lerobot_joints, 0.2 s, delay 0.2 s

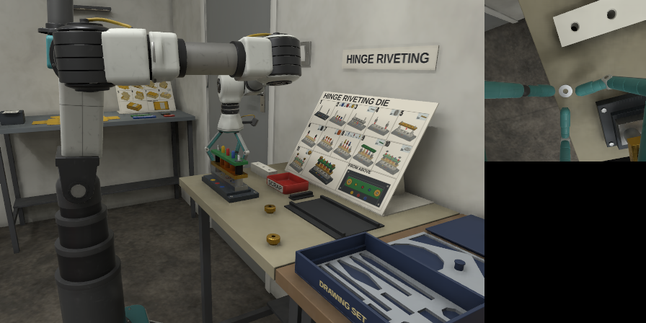R joints 96 8 -102 88 -90 77 35, 474 128 -1, 2 2 -100, -71 -70 -3, 32, tips 0 -23 167, 19 11 168, -20 11 168. Torso joints 280. Base. Camera 28 -931 356, 40 88 -27, 91 -42 0
{"j1.pos": 96.2, "j2.pos": 8.2, "j3.pos": -102.0, "j4.pos": 87.9, "j5.pos": -90.0, "j6.pos": 76.8, "j7.pos": 34.9, "grip.pos": 18, "thumb_x.pos": 0.0, "thumb_y.pos": -22.5, "thumb_z.pos": 167.3, "index_x.pos": 19.4, "index_y.pos": 11.5, "index_z.pos": 167.9, "middle_x.pos": -19.6, "middle_y.pos": 11.2, "middle_z.pos": 167.6, "t1.pos": 279.8, "forward.pos": 0.0, "left.pos": 0.0, "turn_left.pos": 0.0}

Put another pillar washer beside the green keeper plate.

{"j1.pos": 95.6, "j2.pos": 8.3, "j3.pos": -102.4, "j4.pos": 87.9, "j5.pos": -90.9, "j6.pos": 76.0, "j7.pos": 35.3, "grip.pos": 18, "thumb_x.pos": 0.0, "thumb_y.pos": -22.6, "thumb_z.pos": 167.3, "index_x.pos": 19.9, "index_y.pos": 11.8, "index_z.pos": 167.9, "middle_x.pos": -19.9, "middle_y.pos": 11.7, "middle_z.pos": 167.5, "t1.pos": 279.9, "forward.pos": 0.0, "left.pos": 0.2, "turn_left.pos": 0.0}
